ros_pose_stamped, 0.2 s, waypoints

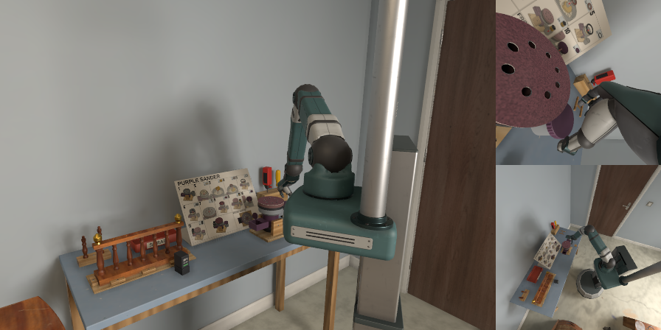R 317 -576 152, -20 -31 -93, 75 -66 5, 53, tips 15 0 124, 15 93 125, 7 44 74. Base. Camera -46 893 684, 35 -91 -23, -93 -37 0
pose: {position: {x: 0.3169, y: -0.5760, z: 0.1518}, orientation: {x: 0.897, y: 0.401, z: -0.157, w: 0.101}}
gripper: {position: 0.0531}
thumb: {thumb_x: 0.0148, thumb_y: 0.0003, thumb_z: 0.1244}
index: {index_x: 0.0152, index_y: 0.0930, index_z: 0.1252}
middle: {middle_x: 0.0066, middle_y: 0.0440, middle_z: 0.0740}
base: {forward: 0.0000, left: 0.0000, turn_left: 0.000}

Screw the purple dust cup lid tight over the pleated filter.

pose: {position: {x: 0.3202, y: -0.5692, z: 0.1394}, orientation: {x: 0.866, y: 0.450, z: -0.195, w: 0.102}}
gripper: {position: 0.0534}
thumb: {thumb_x: 0.0150, thumb_y: 0.0000, thumb_z: 0.1244}
index: {index_x: 0.0150, index_y: 0.0929, index_z: 0.1252}
middle: {middle_x: 0.0066, middle_y: 0.0438, middle_z: 0.0739}
